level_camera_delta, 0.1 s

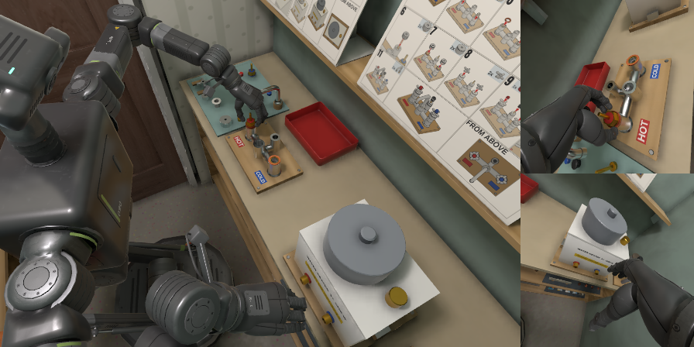R -4 598 114, 0 100 0, 99 0 17, 96, tips 15 -12 123, 21 106 124, 4 106 125, -13 107 122, -28 104 102. L -47 734 725, -1 100 0, -95 -1 31, 37, tips 15 -21 124, 23 -72 125, 7 -73 126, -10 -40 66, -21 -39 59. Base. Camera 834, -2 82 57, 100 2 0

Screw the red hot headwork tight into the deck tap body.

R500500500500500500500t500500500 L500500500500460500501t500500500i500500500m500500500r500500500l500500500 B500500500
